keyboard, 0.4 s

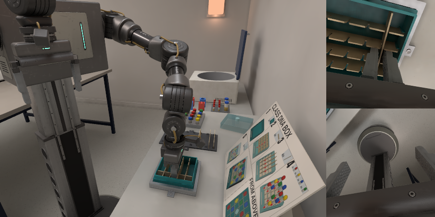R -276 149 470, 0 100 1, -70 0 -71, 110. L 29 490 549, 0 100 0, -28 0 -96, 10. Base. Camera 1391, -1 39 92, 100 3 0

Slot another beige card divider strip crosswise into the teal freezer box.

L> r25 w1
